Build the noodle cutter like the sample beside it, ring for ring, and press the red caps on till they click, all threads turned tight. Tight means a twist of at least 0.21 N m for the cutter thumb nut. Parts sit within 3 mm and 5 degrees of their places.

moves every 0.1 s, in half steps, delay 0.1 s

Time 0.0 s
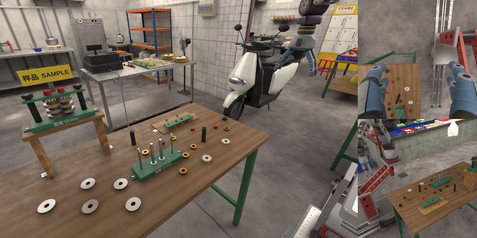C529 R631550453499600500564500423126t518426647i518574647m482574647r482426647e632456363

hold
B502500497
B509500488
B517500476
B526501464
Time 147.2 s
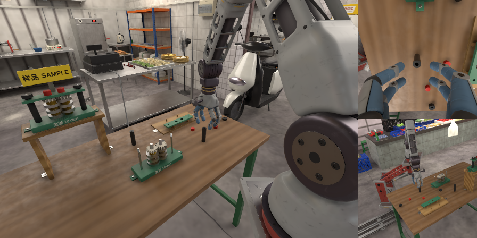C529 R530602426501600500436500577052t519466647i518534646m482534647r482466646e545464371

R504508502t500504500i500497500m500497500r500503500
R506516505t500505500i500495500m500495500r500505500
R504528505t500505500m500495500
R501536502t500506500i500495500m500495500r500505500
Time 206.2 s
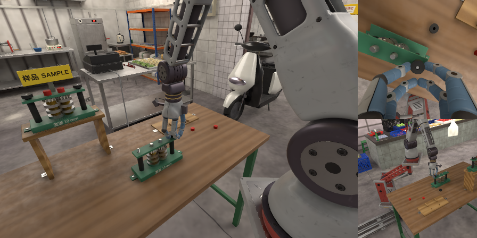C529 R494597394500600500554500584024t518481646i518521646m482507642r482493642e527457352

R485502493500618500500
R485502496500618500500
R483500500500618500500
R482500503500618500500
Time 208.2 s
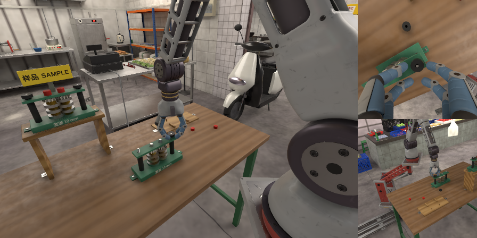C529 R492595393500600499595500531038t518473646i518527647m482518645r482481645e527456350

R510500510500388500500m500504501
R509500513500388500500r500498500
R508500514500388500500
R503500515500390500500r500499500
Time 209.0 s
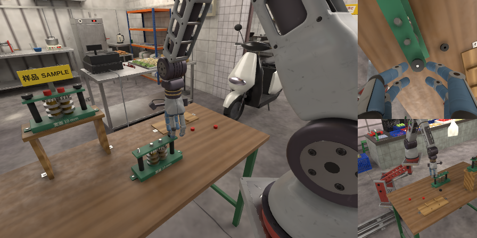C529 R494595398501600500460501591036t518474646i518526647m482525646r482475646e528457353

R488500511500388500500
R486500508500390500500
R485500506500390500500
R484500502500388500500
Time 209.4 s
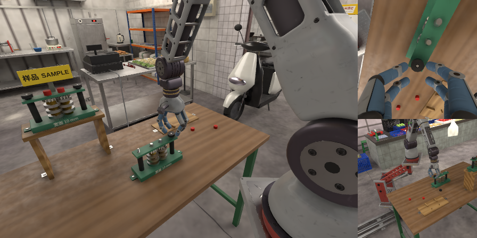C529 R492595401501600501405500532036t518474646i518526647m482525646r482475646e527458354

R484500499500388500500
R485500493500388500500
R487500492500388500500
R488500491500390500500
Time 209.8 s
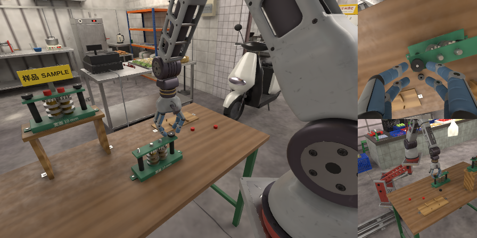C529 R489595400500600501413500451036t518474646i518526647m482525646r482475646e525458353

R491500487500390500500
R494500485500388500500
R497500485500388500500
R499500486500388500500
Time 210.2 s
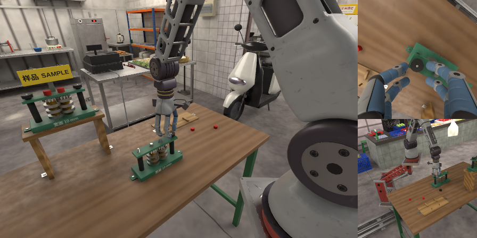C529 R487595398499600500478500402036t518474646i518526647m482525646r482475646e524458352

R502500486500396500500
R503500490500436500500
R502500496502478499500
hold
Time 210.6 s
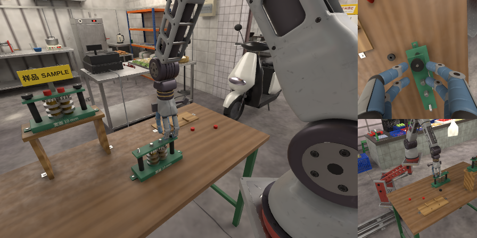C529 R487595395499600500545500411036t518474646i518526647m482525646r482475646e524457351

R500500500500500500500
hold
hold
R500506500t500501500i500498500m500499500r500501500
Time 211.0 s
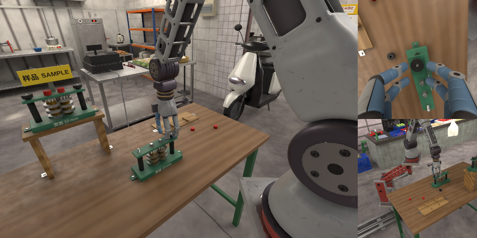C529 R487595395499600500547501412036t518474646i518526647m482525646r482475646e524457351

R500512500t500504500i500495500m500496500r500505500
R500512500t500504500i500495500
R500508500500502500500t500504500i500495500m500496500r500505500
R500506503500510500500t500504500i500495500m500496500r500504500
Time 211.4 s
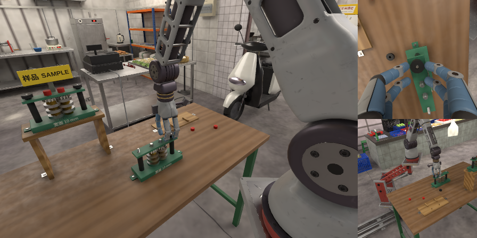C529 R487597395499600500547501412029t518477646i518522647m482522646r482478646e524458352

R498502504500524500500t500499500i500499500m500499500r500501500
R499502508500562500500t500511496i500483493m500485494r500516494
R498502514500598500500t500522490i500468484m500471485r500530485
R500500517500614500500t500527487i500462479m500467481r500533481
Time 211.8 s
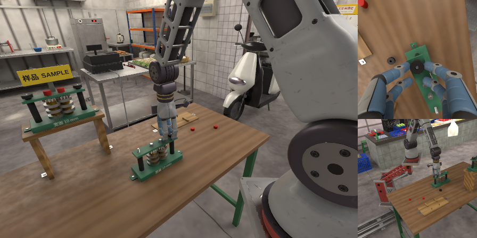C529 R487597395499600500533500406027t518478646i518521647m482519646r482482646e523459353

R505500516500616500500t500524489i500465482m500481490r500519489
R508500514500618500500t500523490i500466483m500483492r500517491
R509498513500618500500t500521491i500468485m500485493r500515492
R513500511500618500500t501520492i500470486m500486494r500514493
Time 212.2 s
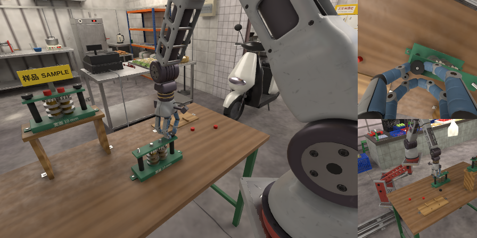C529 R487598399500600501442500418023t518481645i518519646m482506641r482495641e523460354

R515500507500618500500t501519493i500472488m500488495r500512494
R517498503500618500500t500518493i500473489m500489495r500511495
R517500500500618500500t500517494i500474490m500490496r500510496
R516500495502618499500t500515494i500476490m500492496r500508496
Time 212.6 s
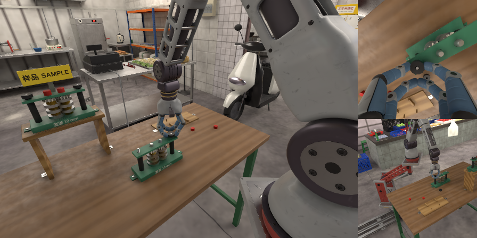C529 R490597401500600500400500493023t518481646i518520646m482506642r482495642e525460355

R516500491502618499500t500514495i500478491m500494497r500507497
R513500488500618500500t500512496i500480493m500496498r500505498
R511500487500618500500t500511496i500481493m500497499r500503498
R508500484500618500500i500482494m500498499r500502499
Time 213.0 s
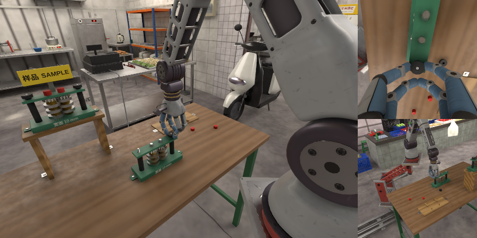C529 R493597400501600501424500565023t518481646i518520646m482506642r482495642e526459355

R504500482501618502500t501510496i500484494m500499499r500502499
R500500483500618500500t501509497m500499500r500501500
R497500482500618500500
R494500485500618500500t500509497
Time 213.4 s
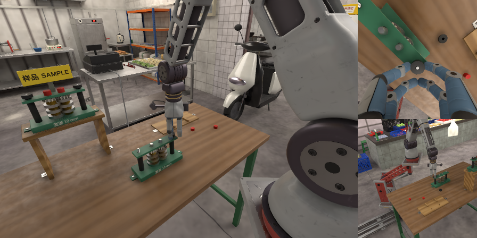C529 R495597396501600500513500599024t519481646i518520647m482507642r482494642e527458353

R491500487500618500500
R487500489500618500500t500509497i500485495m500499499
R484500492501618502500r500501499
R484500495501618502500t500508497m500500499
